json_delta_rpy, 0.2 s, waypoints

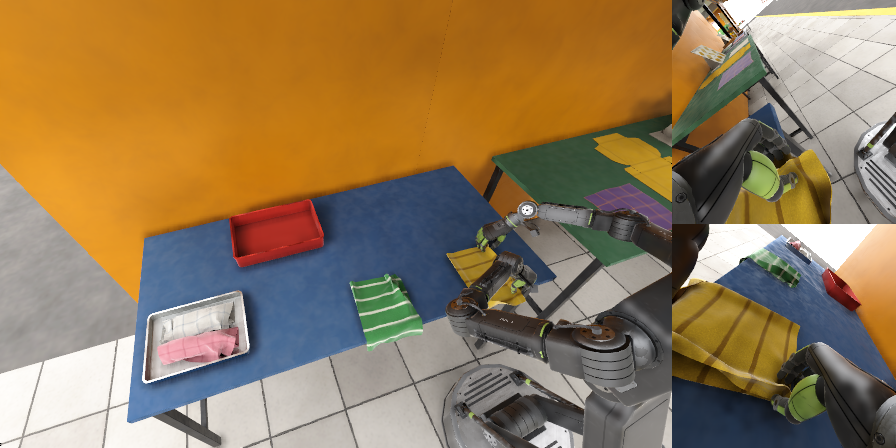R 543 -108 821, -6 4 -100, 31 95 2, 24, tips 15 28 124, 21 67 126, 4 66 125, -13 68 122, -29 69 110. L 340 -77 821, -7 -1 -100, 8 100 -2, 27, tips 15 -25 124, 21 -69 126, 4 -67 125, -13 -70 122, -28 -70 110. Base. Camera 45 803 1909, 61 -26 -74, -41 -91 -2

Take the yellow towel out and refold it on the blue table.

{"right": {"position": {"x": -1.0, "y": -2.5, "z": 0.6}, "grip": 0.33, "thumb": {"thumb_x": 0.0, "thumb_y": -4.0, "thumb_z": 0.0}, "index": {"index_x": 0.0, "index_y": 3.0, "index_z": -1.0}, "middle": {"middle_x": 0.1, "middle_y": 3.2, "middle_z": 0.8}, "ring": {"ring_x": 0.0, "ring_y": 1.5, "ring_z": -0.5}, "little": {"little_x": 1.1, "little_y": 2.6, "little_z": -0.9}}, "left": {"position": {"x": -0.1, "y": -2.5, "z": 0.0}, "rotation": {"roll": 0.0, "pitch": -0.1, "yaw": 0.0}, "grip": 0.39, "thumb": {"thumb_x": -0.2, "thumb_y": 4.6, "thumb_z": 0.5}, "index": {"index_x": 0.1, "index_y": -4.1, "index_z": -1.1}, "middle": {"middle_x": 0.1, "middle_y": -6.5, "middle_z": 0.5}, "ring": {"ring_x": 1.0, "ring_y": -2.4, "ring_z": -1.1}, "little": {"little_x": 1.0, "little_y": -5.0, "little_z": -1.0}}, "base": {"forward": -0.1, "left": 0.0, "turn_left": 0.0}}
